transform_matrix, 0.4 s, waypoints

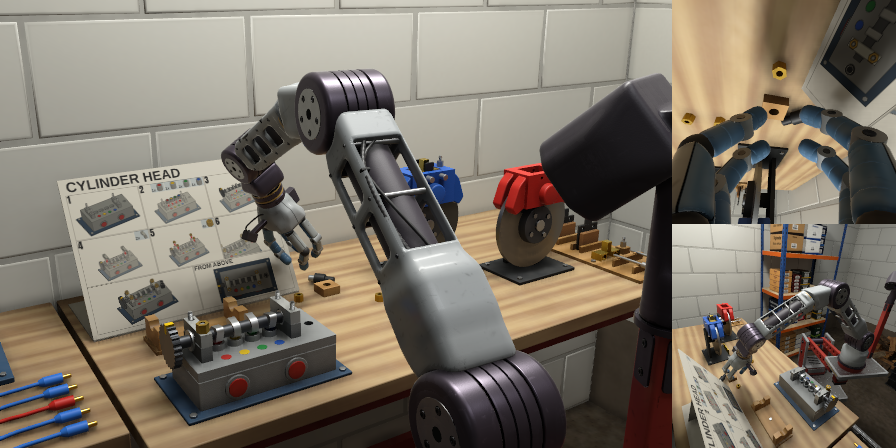R 466 -704 94, -37 -31 -88, 65 -76 -1, 29, tips 18 -22 146, 18 22 146, -18 22 146, -18 -22 146. Base. Camera 550 650 591, -11 -95 -30, -99 12 -1
matrix: 0.665 0.651 -0.366 0.466 0.575 -0.759 -0.306 -0.704 -0.477 -0.007 -0.879 0.094; gripper: 0.029; thumb: 0.018 -0.022 0.146; index: 0.018 0.022 0.146; middle: -0.018 0.022 0.146; ring: -0.018 -0.022 0.146
base: 0.000 0.000 0.000

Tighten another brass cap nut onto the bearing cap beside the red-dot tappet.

matrix: 0.634 0.692 -0.345 0.468 0.607 -0.722 -0.332 -0.704 -0.479 0.001 -0.878 0.065; middle: -0.018 0.021 0.146
